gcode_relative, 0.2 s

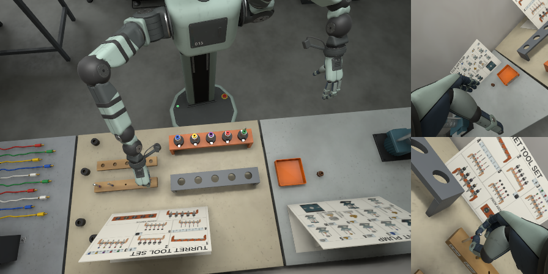R 567 -365 78, 0 1 -100, 100 -8 0, 0, tips 15 30 90, 16 44 92, 5 37 57, -9 35 51. L 430 344 355, 0 0 -100, -100 0 0, 81, tips 13 10 103, 18 -89 104, 3 -89 105, -11 -90 102. Base. Camera 785 -162 1087, -33 7 -94, 23 97 0

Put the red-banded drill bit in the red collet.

T1 G91 G1 X-10.3 Y36.0 Z25.8 A0.1 B-0.1 C1.5 S0.0
